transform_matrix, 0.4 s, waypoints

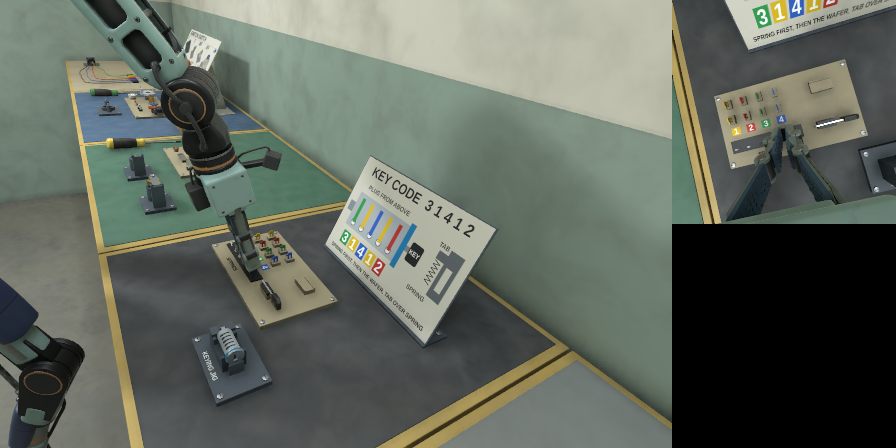R 600 41 38, 23 13 -97, 49 -87 0, 8. Camera 698 -536 437, 7 87 -49, 100 -3 9
matrix: 0.840 0.491 0.230 0.600 0.475 -0.871 0.125 0.041 0.262 0.004 -0.965 0.038; gripper: 0.008

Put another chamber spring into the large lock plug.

matrix: 0.840 0.491 0.231 0.600 0.474 -0.871 0.125 0.041 0.263 0.004 -0.965 0.034; gripper: 0.000
